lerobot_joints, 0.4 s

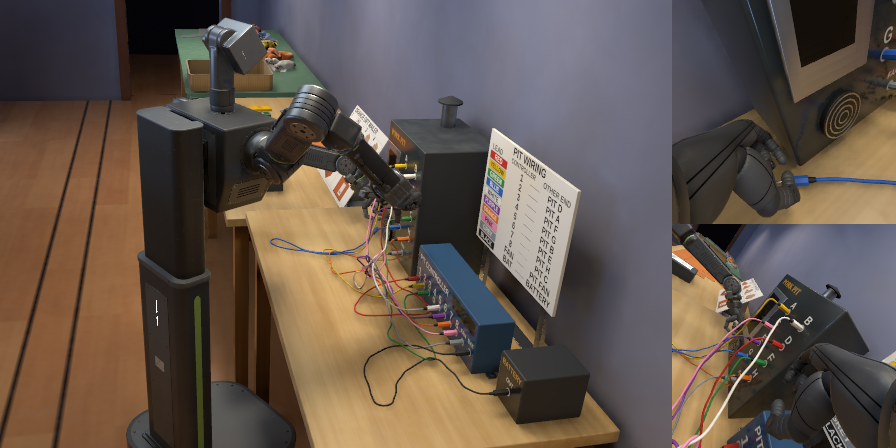R joints 31 139 -70 131 -148 -28 -122, 313 -419 240, 31 14 -94, 85 40 34, 13, tips 14 22 91, 14 58 92, 5 36 63, -8 34 56, -18 33 51. L joints 64 10 -81 63 82 -41 12, 564 -105 39, -27 -31 -91, -76 65 0, 4, tips 14 -27 90, 15 -50 92, 5 -37 63, -8 -34 56, -18 -33 50. Torso joints 740. Base. Camera -1005 -1518 994, 64 65 -42, 73 -68 5
{"right_j1.pos": 30.7, "right_j2.pos": 139.1, "right_j3.pos": -70.0, "right_j4.pos": 130.6, "right_j5.pos": -148.2, "right_j6.pos": -28.4, "right_j7.pos": -122.4, "right_grip.pos": 16, "right_thumb_x.pos": 14.4, "right_thumb_y.pos": 21.6, "right_thumb_z.pos": 90.8, "right_index_x.pos": 14.3, "right_index_y.pos": 57.8, "right_index_z.pos": 91.8, "right_middle_x.pos": 5.3, "right_middle_y.pos": 36.4, "right_middle_z.pos": 62.8, "right_ring_x.pos": -8.4, "right_ring_y.pos": 34.3, "right_ring_z.pos": 56.3, "right_little_x.pos": -17.9, "right_little_y.pos": 32.5, "right_little_z.pos": 50.5, "left_j1.pos": 63.7, "left_j2.pos": 10.0, "left_j3.pos": -80.8, "left_j4.pos": 63.0, "left_j5.pos": 81.8, "left_j6.pos": -41.3, "left_j7.pos": 11.8, "left_grip.pos": 5, "left_thumb_x.pos": 14.4, "left_thumb_y.pos": -26.8, "left_thumb_z.pos": 90.5, "left_index_x.pos": 15.0, "left_index_y.pos": -49.9, "left_index_z.pos": 91.9, "left_middle_x.pos": 5.4, "left_middle_y.pos": -36.5, "left_middle_z.pos": 62.6, "left_ring_x.pos": -8.0, "left_ring_y.pos": -33.9, "left_ring_z.pos": 55.8, "left_little_x.pos": -18.1, "left_little_y.pos": -32.9, "left_little_z.pos": 50.5, "t1.pos": 739.7, "forward.pos": 0.0, "left.pos": 0.0, "turn_left.pos": 0.0}

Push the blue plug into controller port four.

{"right_j1.pos": 30.7, "right_j2.pos": 139.1, "right_j3.pos": -70.0, "right_j4.pos": 130.7, "right_j5.pos": -148.2, "right_j6.pos": -28.4, "right_j7.pos": -122.4, "right_grip.pos": 16, "right_thumb_x.pos": 14.5, "right_thumb_y.pos": 22.0, "right_thumb_z.pos": 90.8, "right_index_x.pos": 14.3, "right_index_y.pos": 57.9, "right_index_z.pos": 91.7, "right_middle_x.pos": 5.3, "right_middle_y.pos": 36.5, "right_middle_z.pos": 62.5, "right_ring_x.pos": -8.4, "right_ring_y.pos": 34.3, "right_ring_z.pos": 56.1, "right_little_x.pos": -17.3, "right_little_y.pos": 32.4, "right_little_z.pos": 50.1, "left_j1.pos": 61.4, "left_j2.pos": 8.7, "left_j3.pos": -81.4, "left_j4.pos": 61.1, "left_j5.pos": 80.1, "left_j6.pos": -38.8, "left_j7.pos": 11.8, "left_grip.pos": 4, "left_thumb_x.pos": 14.4, "left_thumb_y.pos": -28.6, "left_thumb_z.pos": 90.3, "left_index_x.pos": 14.8, "left_index_y.pos": -51.4, "left_index_z.pos": 91.8, "left_middle_x.pos": 5.4, "left_middle_y.pos": -36.4, "left_middle_z.pos": 62.0, "left_ring_x.pos": -8.0, "left_ring_y.pos": -33.9, "left_ring_z.pos": 55.8, "left_little_x.pos": -17.9, "left_little_y.pos": -33.0, "left_little_z.pos": 50.6, "t1.pos": 739.7, "forward.pos": 0.0, "left.pos": 0.1, "turn_left.pos": 0.0}
